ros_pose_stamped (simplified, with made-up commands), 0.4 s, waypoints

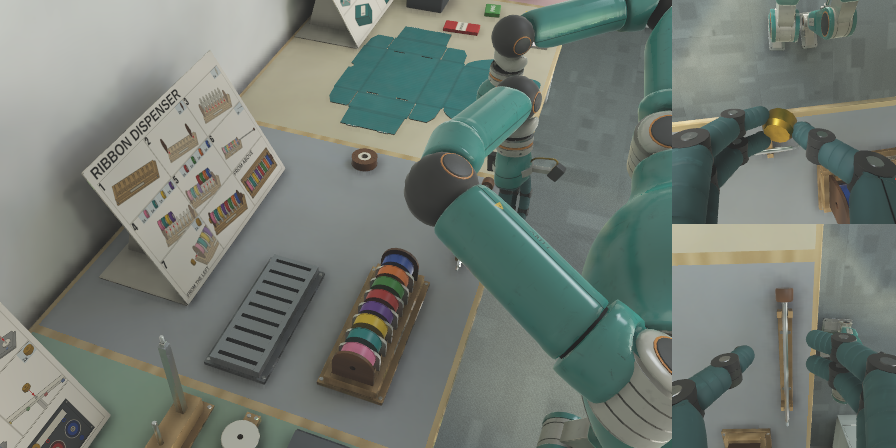R 368 -375 923, 0 -1 -100, -100 -3 0, 42, tips 0 -33 146, 12 26 147, -12 26 147. L 291 -171 917, -14 12 -98, 14 99 10, 16, tips 0 15 144, 12 -20 147, -12 -18 147. Base. Camera 236 762 1750, 28 -68 -68, -93 -37 -1
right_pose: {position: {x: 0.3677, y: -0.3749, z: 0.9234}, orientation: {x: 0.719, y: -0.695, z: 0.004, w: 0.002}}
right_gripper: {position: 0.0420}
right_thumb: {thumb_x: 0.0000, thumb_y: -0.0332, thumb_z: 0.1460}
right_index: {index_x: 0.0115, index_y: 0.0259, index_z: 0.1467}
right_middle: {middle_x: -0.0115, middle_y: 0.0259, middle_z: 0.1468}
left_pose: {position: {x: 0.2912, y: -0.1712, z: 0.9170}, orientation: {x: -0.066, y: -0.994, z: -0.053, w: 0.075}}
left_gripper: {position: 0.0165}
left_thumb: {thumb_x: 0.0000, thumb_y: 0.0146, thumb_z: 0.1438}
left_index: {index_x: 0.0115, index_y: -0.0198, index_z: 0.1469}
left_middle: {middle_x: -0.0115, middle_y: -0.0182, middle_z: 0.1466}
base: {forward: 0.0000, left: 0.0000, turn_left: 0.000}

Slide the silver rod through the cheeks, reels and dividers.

right_pose: {position: {x: 0.3650, y: -0.3671, z: 0.8867}, orientation: {x: 0.707, y: -0.706, z: -0.016, w: -0.014}}
right_gripper: {position: 0.0216}
right_thumb: {thumb_x: 0.0000, thumb_y: -0.0221, thumb_z: 0.1439}
right_index: {index_x: 0.0115, index_y: 0.0213, index_z: 0.1455}
right_middle: {middle_x: -0.0115, middle_y: 0.0212, middle_z: 0.1457}
left_pose: {position: {x: 0.3327, y: -0.0764, z: 0.9145}, orientation: {x: 0.206, y: -0.956, z: -0.063, w: 0.200}}
left_gripper: {position: 0.0017}
left_thumb: {thumb_x: 0.0000, thumb_y: 0.0004, thumb_z: 0.1378}
left_index: {index_x: 0.0115, index_y: -0.0037, index_z: 0.1414}
left_middle: {middle_x: -0.0115, middle_y: -0.0064, middle_z: 0.1427}
base: {forward: 0.0000, left: -0.0001, turn_left: 0.000}
